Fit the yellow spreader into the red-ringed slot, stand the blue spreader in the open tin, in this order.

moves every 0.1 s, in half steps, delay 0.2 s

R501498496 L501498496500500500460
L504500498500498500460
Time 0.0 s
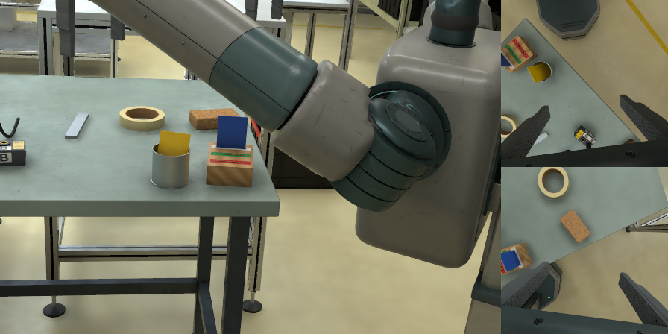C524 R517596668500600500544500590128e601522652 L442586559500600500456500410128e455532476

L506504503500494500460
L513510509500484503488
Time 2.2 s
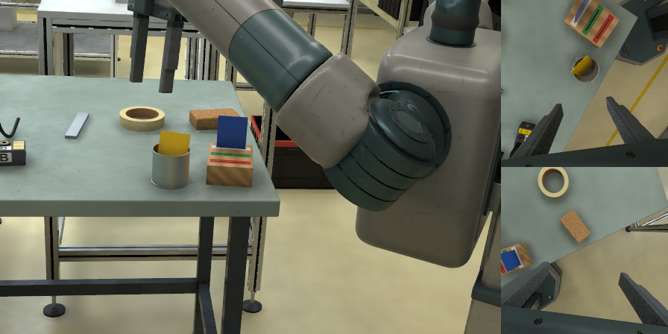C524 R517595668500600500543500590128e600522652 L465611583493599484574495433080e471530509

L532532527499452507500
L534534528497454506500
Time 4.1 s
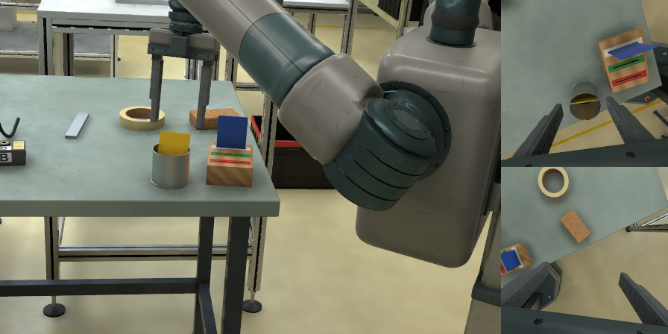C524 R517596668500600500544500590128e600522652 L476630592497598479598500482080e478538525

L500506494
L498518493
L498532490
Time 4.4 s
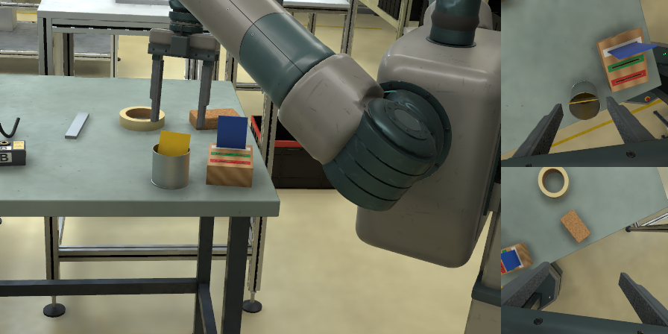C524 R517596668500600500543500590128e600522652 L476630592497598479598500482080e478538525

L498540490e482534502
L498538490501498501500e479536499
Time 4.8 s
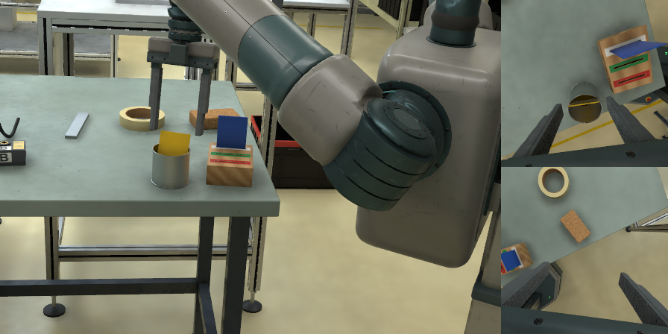C524 R517596668500600500543500590128e600522652 L476636591497598479598500482080e475542524

hold
hold
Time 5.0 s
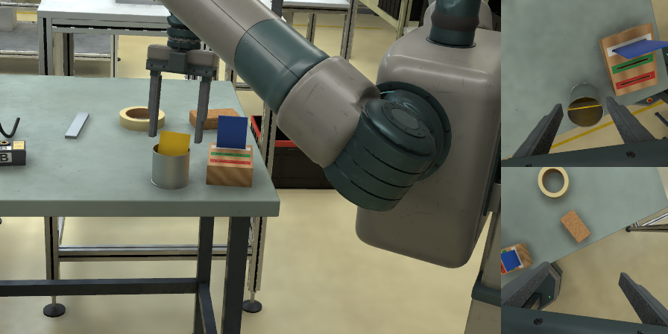C524 R517596668500600500543500590128e600522652 L476639590496598479598500483080e474544524

hold
L500498497500500500460
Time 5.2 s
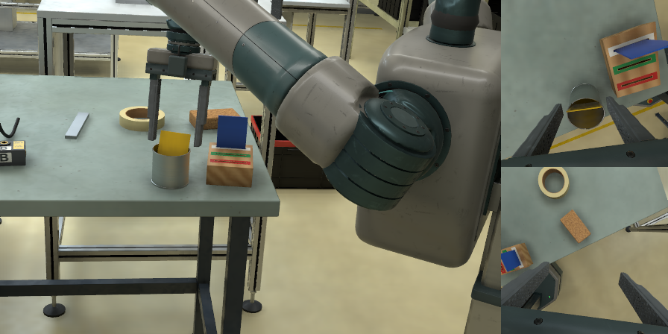C524 R517596668500600500543500590128e600522652 L476639590496598479598500483080e474544524

L500498497500500500460
L500498497500500500460
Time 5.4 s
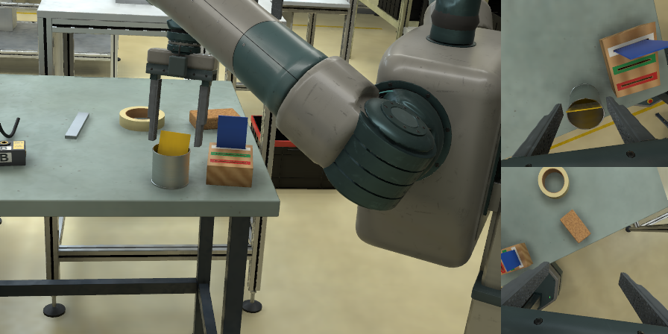C524 R517596668500600500544500590128e600522652 L476639590496598479598500483080e474544524

L501498496500500500490
L501494496503500500490
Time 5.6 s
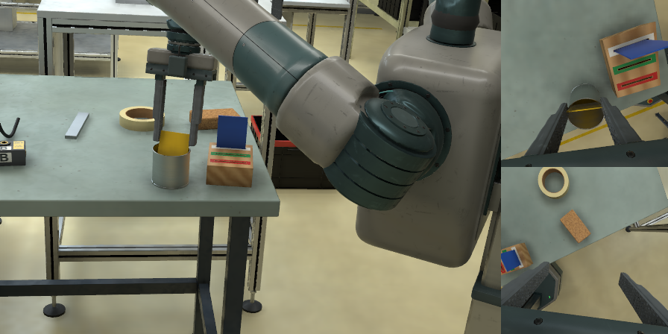C524 R517596668500600500544500590128e600522652 L476639590496598479598500483059e474544524

L501486496506500500490
L500470497511500497500
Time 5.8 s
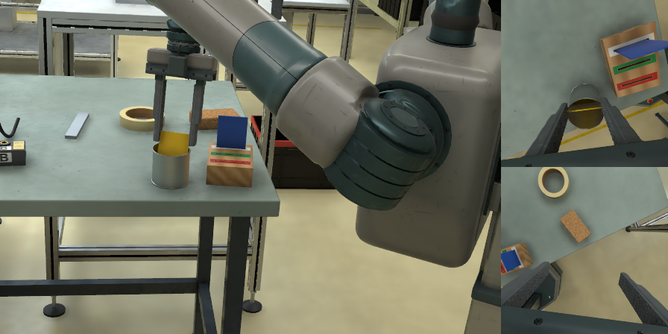C524 R517596668500600500544500590128e600522652 L476639590496598479598500483059e473544524

L500452494518500495500
L500436494524500495500
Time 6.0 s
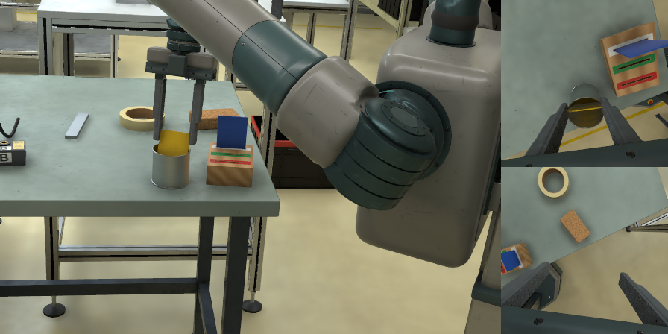C524 R517596668500600500543500590128e600522652 L476637590497598483598500483059e473542522

L500426492527500495500
L500426492530500495500
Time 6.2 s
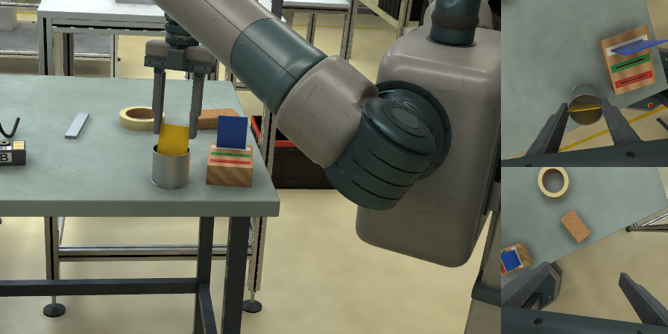C524 R517596668500600500543500590128e600522652 L475631590498600490598500483059e470539517

L500428492528500493500
L501440493524500495500
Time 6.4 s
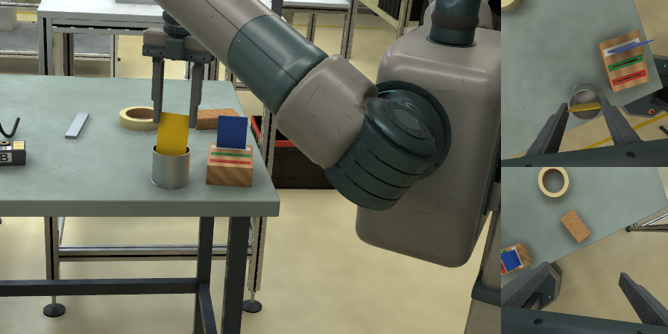C524 R517596668500600500543500590128e600522652 L475626589499600497598500483059e468534510

L500454494517500497500
L501472496511500497500
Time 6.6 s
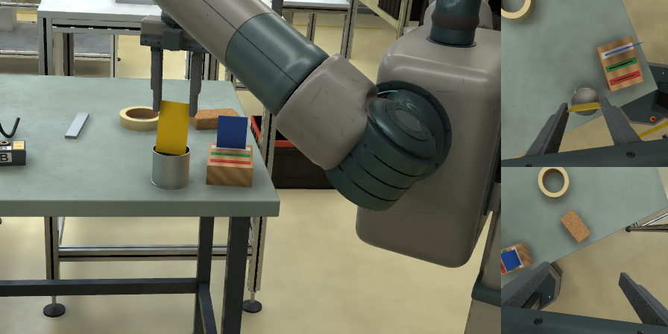C524 R517596668500600500544500590128e600522652 L475621589501600505598500482059e466531503

hold
hold
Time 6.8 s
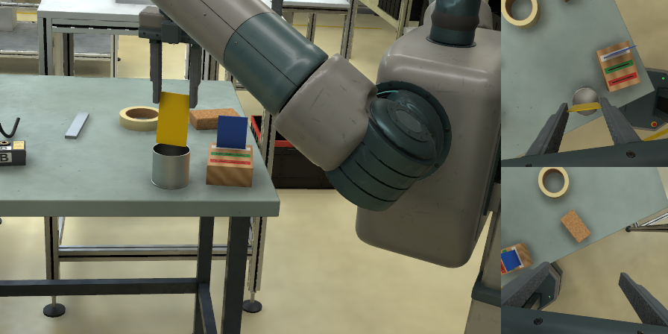C524 R517596668500600500543500590128e600522652 L475618589502600509598500482059e465530500

hold
L513496498503498500500
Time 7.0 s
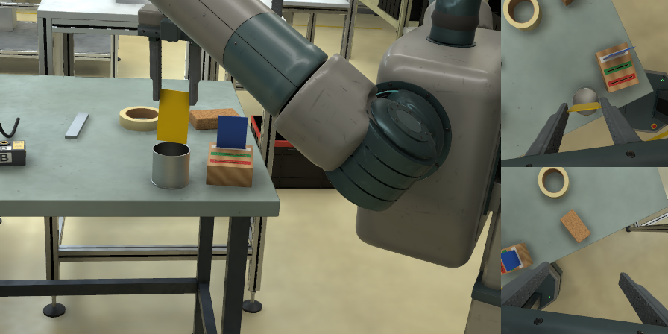C524 R517596668500600500544500590128e600522652 L475617589502600510598499482059e465530499

L530496500506494500500
L561496502510488501500e521472501
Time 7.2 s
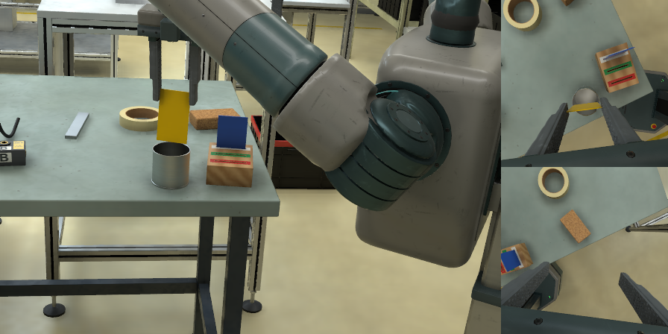C524 R517596668500600500544500590128e600522652 L476617589503599510599499483059e465530499

L586496504514482499500e531458502
L609500506517480499500
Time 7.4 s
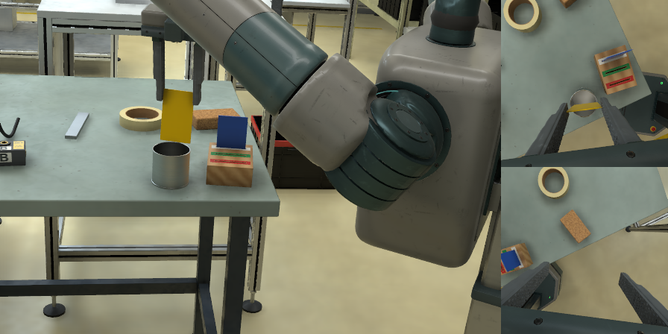C524 R517596668500600500543500590128e601522652 L479617589502599512599500486059e466528499

L615506506520478499500
L598524503515482498500
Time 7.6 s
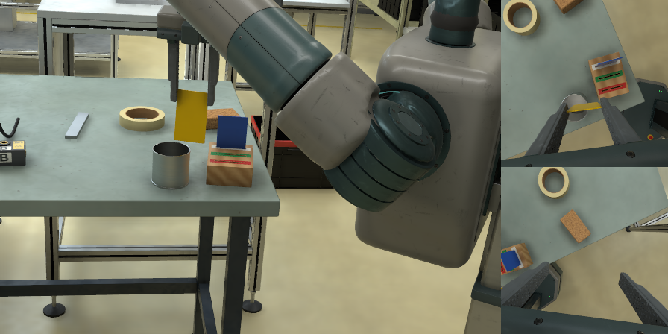C524 R517596668500600500543500590128e601522652 L488617590501598517600501492059e470523499

L569538502513486498500
L541544500508492497500
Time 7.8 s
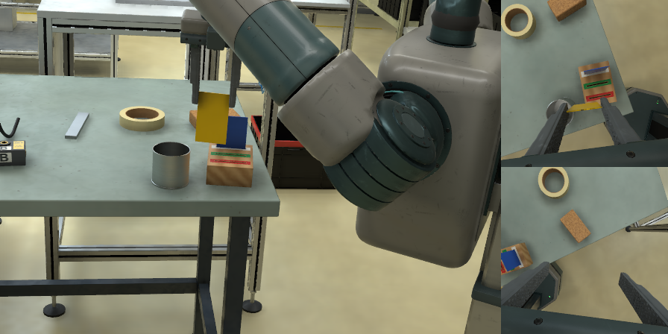C524 R517596668500600500544500590128e600522652 L499619591499597523600501499059e474519501

L523538499
L511524497
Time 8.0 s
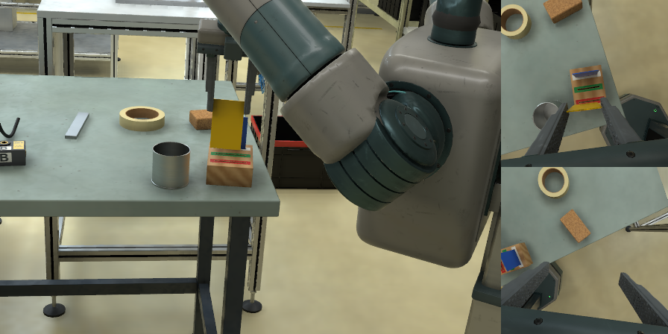C524 R517596668500600500543500590128e600522652 L502624591499597526600500502059e476518503

hold
hold
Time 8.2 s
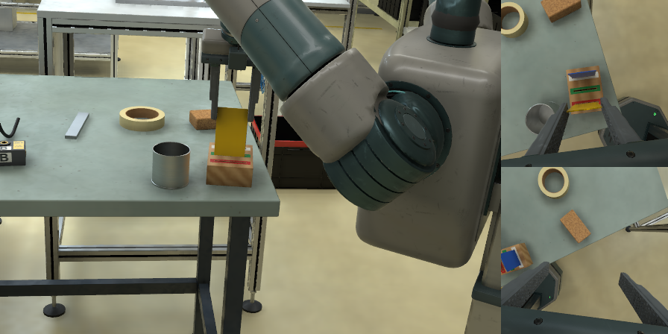C524 R517596668500600500543500590128e600522652 L503626591500597526600500502059e476519504

hold
hold
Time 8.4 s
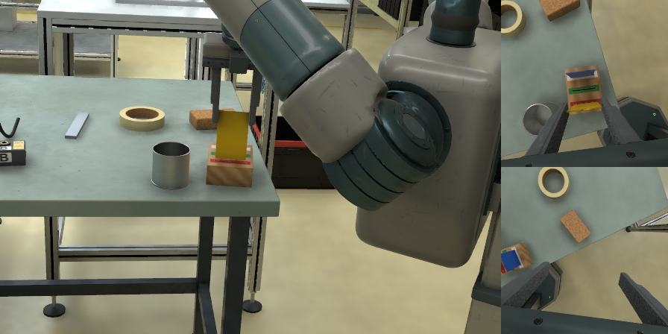C524 R517596668500600500543500590128e600522652 L504626591500597526600500502059e476519504

L500500500
L500504500
L500508500
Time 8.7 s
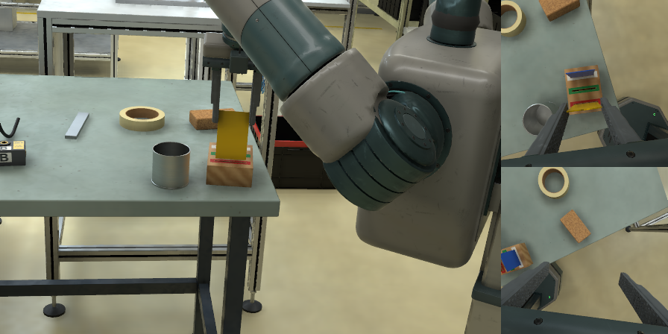C524 R517596668500600500543500590128e600522652 L503626591500597526600500502059e476519504

L500508497
L500510497
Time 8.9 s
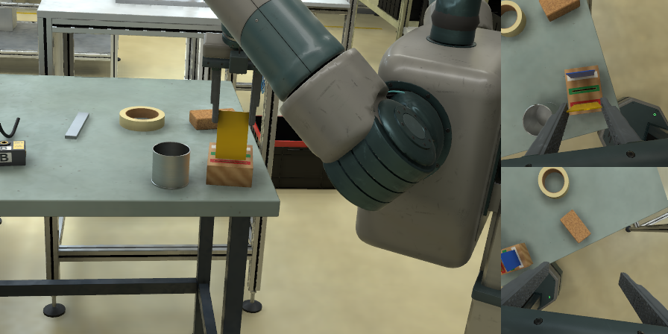C524 R517596668500600500543500590128e600522652 L503626591500597526600500502059e476519505

L501512496
L501520496
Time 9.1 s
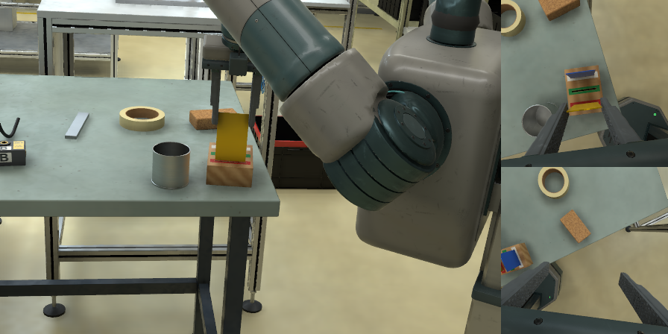C524 R517596668500600500544500590128e600522652 L503628591500597526600500502059e476519505

L503526497
L501528499
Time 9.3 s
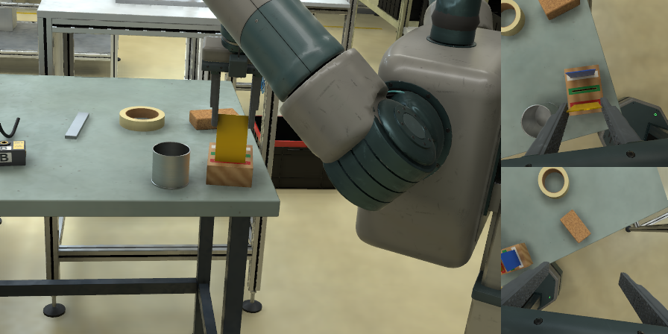C524 R517596668500600500543500590128e600522652 L503629591500597526600500502059e476520506

L501526499
L500520497
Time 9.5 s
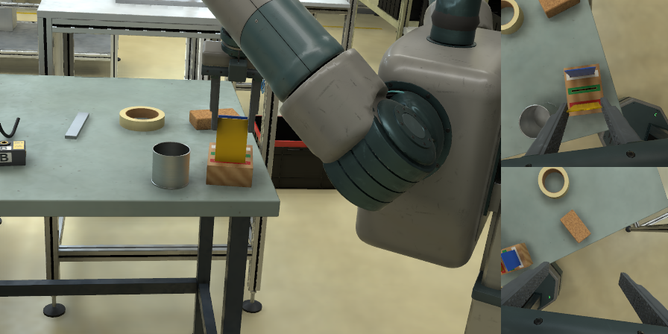C524 R517596668500600500543500590128e600522652 L503631591500597526600500502059e476521507

L501514496
hold
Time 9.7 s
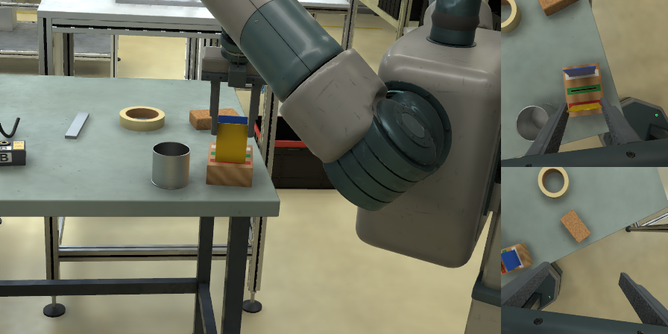C524 R517596668500600500544500590128e600522652 L503634591500597526600500502059e476522508

hold
hold
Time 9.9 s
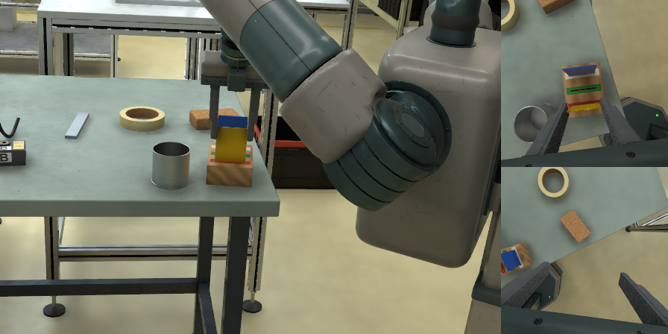C524 R517596668500600500544500590128e600522652 L503635591500597526600500502059e476522508

L501500499500500500521
hold
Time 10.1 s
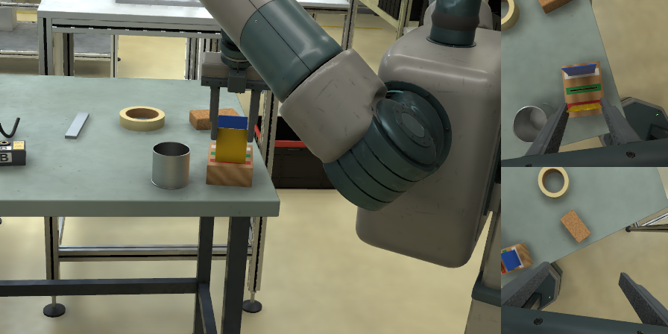C524 R517596668500600500543500590128e600522652 L503635591500596526600500502059e476522508

hold
hold
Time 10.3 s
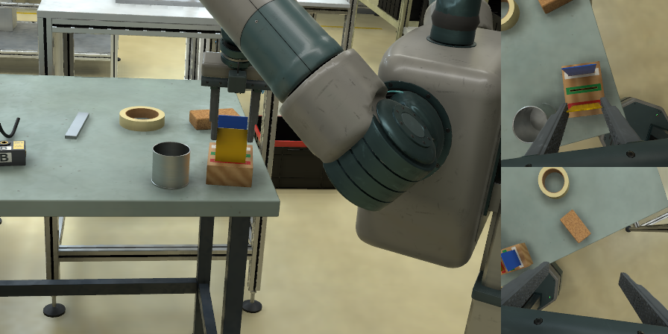C524 R517596668500600500543500590128e600522652 L503635591500597526600500502080e476522508

L501490496
L501480493
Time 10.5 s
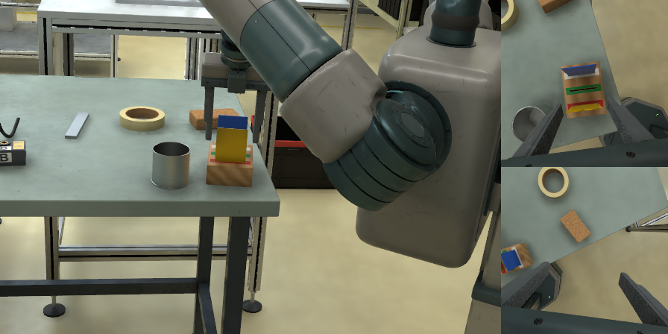C524 R517596668500600500543500590128e600522652 L503635591500597526600500502080e476522508

L501464499
L501450514
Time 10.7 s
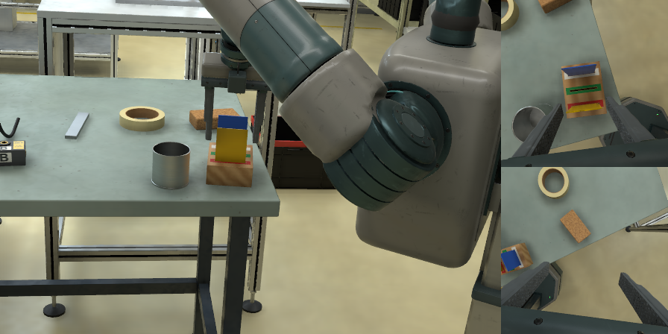C524 R517596668500600500544500590128e600522652 L503634591500597526600500502080e476522508

L502450542
L501466572500502500500
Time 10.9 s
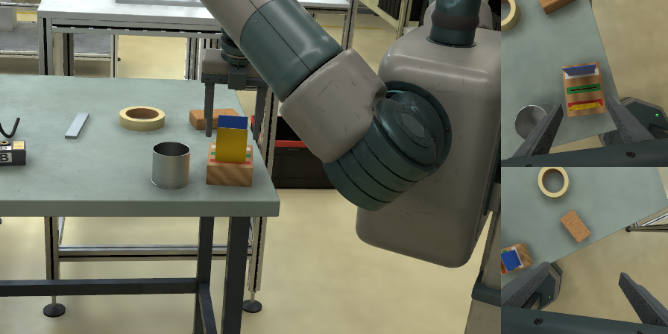C524 R517596668500600500543500590128e600522652 L503630592500596526600500502080e476521506

L502486581e515534557
L501496566
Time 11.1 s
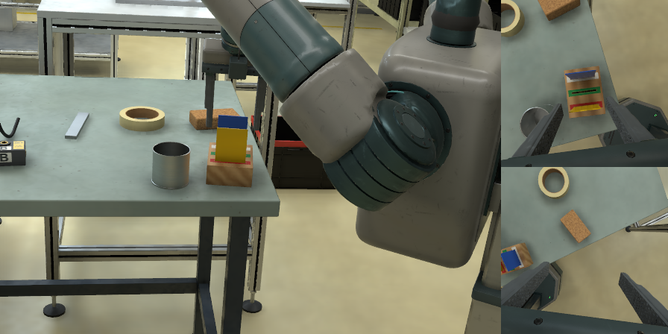C524 R517595668500600500543500590128e600522652 L503627595500596526600500502080e477522509

L500498541
L502496515
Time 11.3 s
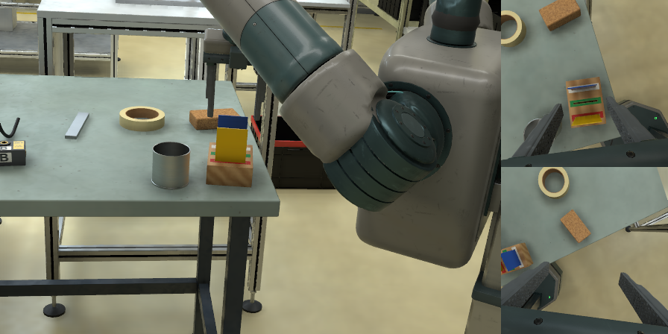C524 R517596669500600500544500590128e600522652 L503626603500597526600500501080e478525514

hold
L501496499
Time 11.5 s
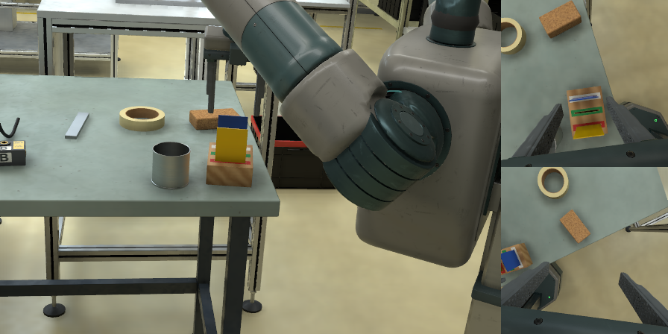C524 R517596669500600500544500590128e600522652 L503626607500597526600500501080e479526515

hold
hold
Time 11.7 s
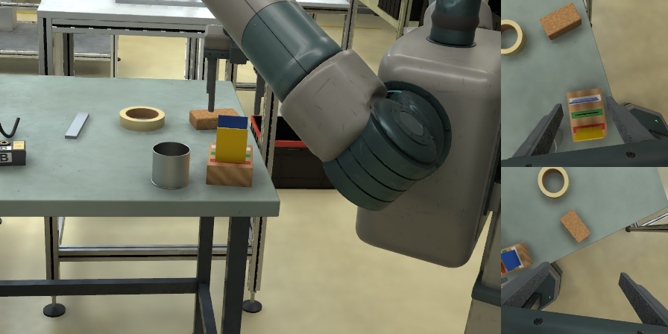C524 R517595668500600500543500590128e600522652 L503626606500597526600500501080e479525515

hold
L500506500
